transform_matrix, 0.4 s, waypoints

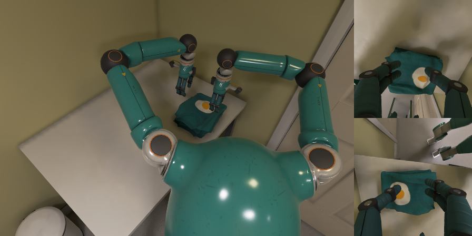R 430 34 947, 0 -1 -100, -91 41 0, 49, tips 0 -34 145, 12 32 147, -12 33 147. L 513 185 950, 1 0 -100, 91 -40 1, 49, tips 0 33 145, 12 -33 147, -12 -32 147. Base. Camera -286 139 1646, 66 7 -75, 11 -99 1
right matrix: -0.408 -0.913 0.000 0.430 -0.913 0.408 -0.008 0.034 0.007 -0.003 -1.000 0.947; gripper: 0.049; thumb: 0.000 -0.034 0.145; index: 0.012 0.032 0.147; middle: -0.012 0.033 0.147
left matrix: 0.404 0.915 0.009 0.513 0.915 -0.404 -0.002 0.185 0.002 0.009 -1.000 0.950; gripper: 0.049; thumb: 0.000 0.033 0.145; index: 0.012 -0.033 0.147; middle: -0.012 -0.032 0.147
base: 0.000 0.000 0.000

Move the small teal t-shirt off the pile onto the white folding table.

right matrix: -0.134 -0.991 0.001 0.421 -0.991 0.134 -0.007 0.045 0.007 -0.002 -1.000 0.938; gripper: 0.047; thumb: 0.000 -0.032 0.145; index: 0.012 0.031 0.147; middle: -0.012 0.031 0.147
left matrix: 0.129 0.992 0.011 0.497 0.992 -0.129 0.001 0.198 0.002 0.011 -1.000 0.950; gripper: 0.047; thumb: 0.000 0.031 0.145; index: 0.012 -0.030 0.146; middle: -0.012 -0.030 0.146
